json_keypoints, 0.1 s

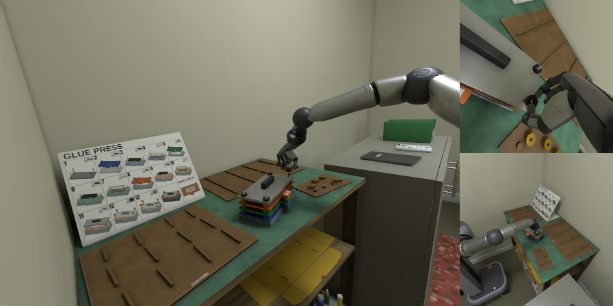R 599 -175 101, -22 -1 -98, 98 -1 -22, 8, tips 15 24 91, 15 52 92, 5 37 54, -8 36 48. Base. Camera 155 427 366, 77 -59 -24, -62 -78 -10
{"arm": {"points": [625.0, -173.7, 217.9, 585.1, -175.3, 103.9, 612.4, -175.5, 97.8], "thumb": [14.8, 24.2, 90.6], "index": [14.8, 52.1, 91.6], "middle": [5.3, 37.5, 54.0], "ring": [-8.2, 35.7, 48.0]}, "base": [0.0, 0.0, 0.000]}

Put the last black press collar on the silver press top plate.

{"arm": {"points": [625.4, -173.4, 211.9, 589.4, -175.1, 97.0, 609.0, -175.2, 92.6], "thumb": [14.8, 28.4, 88.9], "index": [15.5, 48.3, 89.9], "middle": [5.3, 37.0, 54.4], "ring": [-8.2, 35.8, 47.9]}, "base": [0.1, 0.0, 0.000]}
